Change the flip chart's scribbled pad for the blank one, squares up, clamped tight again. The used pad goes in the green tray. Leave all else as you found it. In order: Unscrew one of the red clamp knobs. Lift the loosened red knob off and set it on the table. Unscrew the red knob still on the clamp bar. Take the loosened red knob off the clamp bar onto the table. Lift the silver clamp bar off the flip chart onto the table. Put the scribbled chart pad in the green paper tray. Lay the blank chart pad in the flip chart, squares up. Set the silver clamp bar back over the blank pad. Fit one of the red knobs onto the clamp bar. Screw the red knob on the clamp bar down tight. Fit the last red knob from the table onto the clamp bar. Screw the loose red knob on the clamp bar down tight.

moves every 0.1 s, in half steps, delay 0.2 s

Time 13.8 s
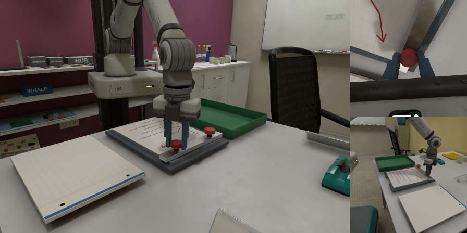C519 R496571384500600501598500479032e465456451

R500496500500380500500
R500496500500380500500
R498496500500380500500
R498496500500380500500
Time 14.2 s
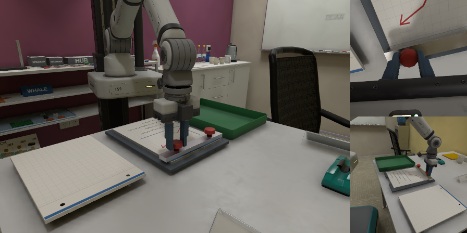C519 R496571384499600500577500564032e465456451

R498496500500380500500
R498496500500380500500
R498496500500380500500
R498496500500378500500
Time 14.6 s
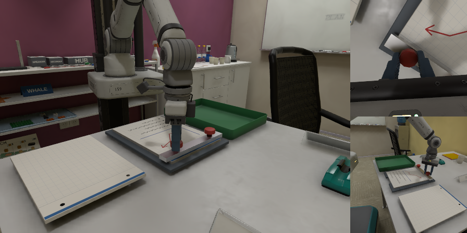C519 R496571384499600500498500600032e465456451

R498496500500378500500
R498494500500380500500
R498494500500380500500
R500494500498380500500
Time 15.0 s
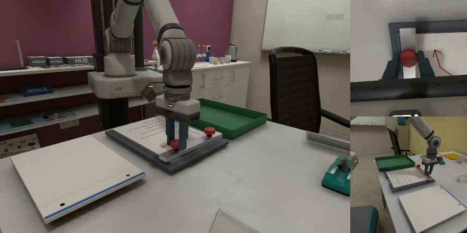C519 R496570384500600500420500561032e465456451

R500494500498406500500
R500494500500454500500
hold
hold
